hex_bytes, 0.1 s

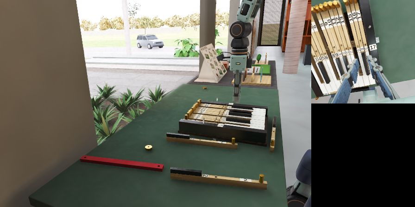R 338 315 961, 1 100 0, 39 0 92, 29. Base. Camera 405, -2 32 95, 100 5 0

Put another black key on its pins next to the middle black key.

84779078B7FC8056B0C5E800800800
